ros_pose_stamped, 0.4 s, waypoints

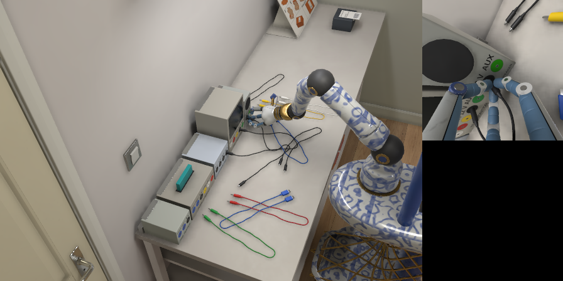R 659 -189 868, 86 -5 -50, -50 3 -87, 6, tips 0 -8 143, 10 5 145, -10 8 145. Base. Camera 68 1230 2287, 35 -61 -71, -90 -43 -8
pose: {position: {x: 0.6585, y: -0.1890, z: 0.8678}, orientation: {x: -0.594, y: 0.630, z: -0.363, w: 0.344}}
gripper: {position: 0.0057}
thumb: {thumb_x: 0.0000, thumb_y: -0.0085, thumb_z: 0.1426}
index: {index_x: 0.0096, index_y: 0.0050, index_z: 0.1453}
middle: {middle_x: -0.0102, middle_y: 0.0083, middle_z: 0.1455}
base: {forward: 0.0000, left: 0.0000, turn_left: 0.000}

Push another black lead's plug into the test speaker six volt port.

pose: {position: {x: 0.6598, y: -0.1893, z: 0.8677}, orientation: {x: -0.595, y: 0.629, z: -0.363, w: 0.345}}
gripper: {position: 0.0000}
thumb: {thumb_x: 0.0000, thumb_y: -0.0092, thumb_z: 0.1423}
index: {index_x: 0.0098, index_y: 0.0054, index_z: 0.1453}
middle: {middle_x: -0.0101, middle_y: 0.0074, middle_z: 0.1455}
base: {forward: 0.0002, left: 0.0000, turn_left: 0.000}
